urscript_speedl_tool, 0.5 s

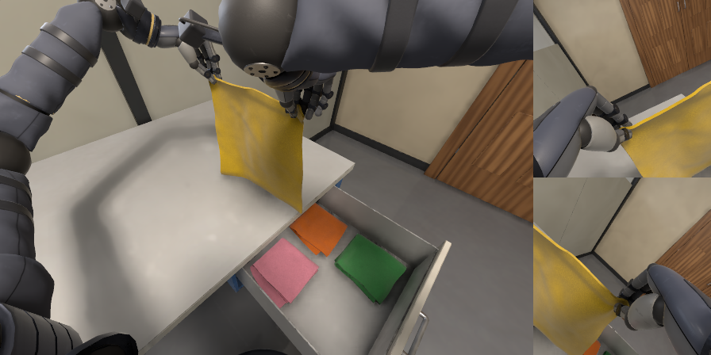R 50 185 364, 10 95 30, 45 -31 84, 0, tips 16 46 122, 17 60 127, 3 55 125, -12 49 122, -28 50 109. L -127 186 545, 42 91 2, -68 33 -65, 0, tips 16 -41 125, 21 -53 126, 3 -51 125, -13 -47 122, -27 -49 109. Base. Head 16 44. Camera 1286, 0 69 72, 100 0 0

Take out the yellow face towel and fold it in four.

speedl(in_tool([0.065, -0.065, -0.063, 0.04, 0.01, -0.03]), a=5) # right
rq_move(255) # right
set_thumb([0.000, 0.000, 0.000]) # right
set_index([0.000, 0.000, 0.000]) # right
set_middle([0.000, 0.000, 0.000]) # right
set_ring([0.000, 0.000, 0.000]) # right
set_little([0.000, 0.000, 0.000]) # right
speedl(in_tool([-0.010, 0.080, -0.077, -0.05, 0.00, -0.01]), a=5) # left
rq_move(255) # left
set_thumb([0.000, 0.000, 0.000]) # left
set_index([0.000, 0.000, 0.000]) # left
set_middle([0.000, 0.000, 0.000]) # left
set_ring([0.000, 0.000, 0.000]) # left
set_little([0.000, 0.000, 0.000]) # left
set_base([0.000, 0.000, 0.000])
set_head([0.00, 0.00])
